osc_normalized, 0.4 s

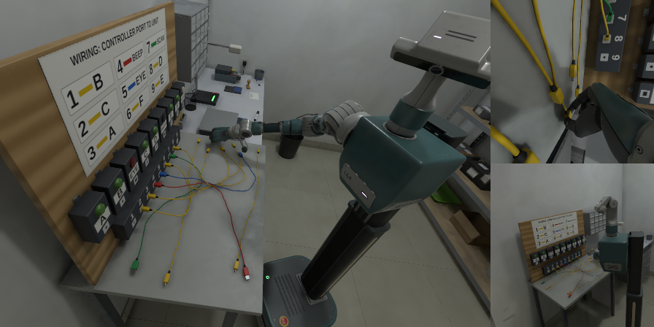R 341 -695 795, 13 -73 -67, 98 17 0, 2, tips 15 33 124, 17 56 125, 6 44 71, -10 40 63, -21 39 57. Base. Camera 610 337 1562, -32 -69 -65, -94 30 15

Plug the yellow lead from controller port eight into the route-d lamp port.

[0.032, 0.046, 0.172, 0.003, 0.002, 0.027, 1.00, 0.000, 0.000, 0.000, 0.000, 0.000, 0.000, 0.005, 0.002, -0.028, 0.001, 0.000, -0.027, -0.004, 0.000, -0.009, 0.000, 0.000, 0.000]
